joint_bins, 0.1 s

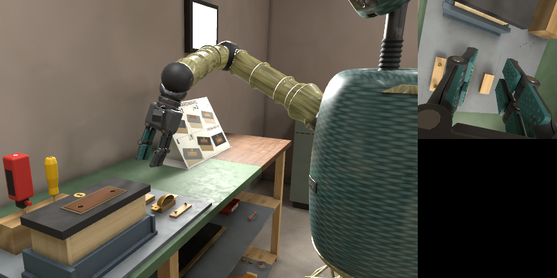R joints 123 45 71 127 93 71 15, 628 -88 994, 33 10 -94, 87 -43 26, 36. Torso joints 524. Base. Camera 449 764 1257, 2 -97 -24, -100 -2 1

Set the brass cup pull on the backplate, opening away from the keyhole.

125 133 124 128 134 131 120 83 128 128 128 128
